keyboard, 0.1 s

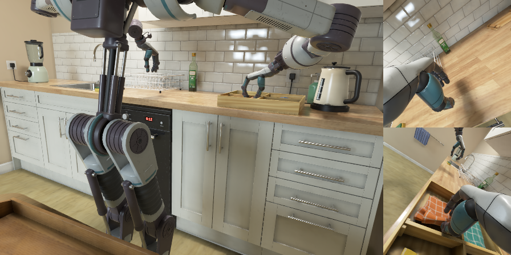R 317 164 1308, -14 99 10, -80 -17 57, 29, tips 21 33 153, 30 83 155, 6 83 154. L -248 45 1575, -1 100 0, -47 0 -88, 45, tips 21 -25 153, 30 -91 155, 6 -90 154. Base. Camera 1128, 1 25 97, 100 -3 0

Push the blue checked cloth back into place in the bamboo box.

R> r3 x1 L> x1
